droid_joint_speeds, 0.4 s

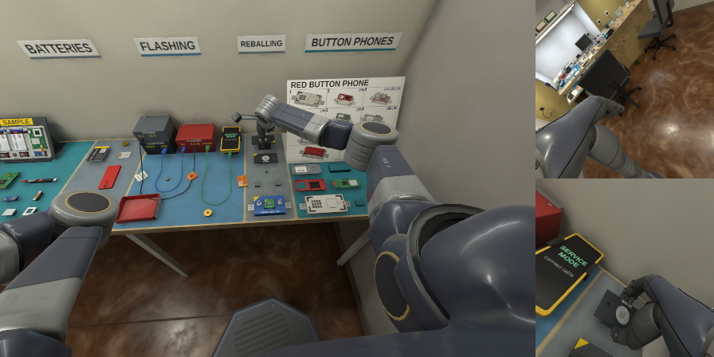R joints 23 77 -89 48 52 -55 50, 720 -211 45, 1 0 -100, 97 -23 1, 45, tips 15 17 124, 24 76 126, 7 76 125, -10 41 57, -22 41 52. L joints 9 74 48 129 -105 -96 3, 114 465 251, 2 1 -100, 77 -64 1, 96, tips 15 12 123, 21 -106 124, 4 -106 125, -13 -107 122, -28 -104 102. Torso joints 557. Base. Head -19 52. Camera 106 -24 592, 59 -20 -79, -32 -95 0

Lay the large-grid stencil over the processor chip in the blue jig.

[0.11, 0.01, 0.01, 0.18, 0.00, 0.03, -0.08, 0.69, 0.000, 0.000, 0.000, 0.000, 0.000, 0.000, 0.000, 0.000, 0.000, -0.002, 0.005, -0.005, -0.001, 0.004, -0.004, 0.00, 0.00, 0.00, 0.00, 0.00, 0.00, 0.00, 0.00, 0.000, 0.000, 0.000, 0.000, 0.000, 0.000, 0.000, 0.000, 0.000, 0.000, 0.000, 0.000, 0.000, 0.000, 0.000, 0.000, 0.000, 0.000, 0.000, 0.00, 0.00]
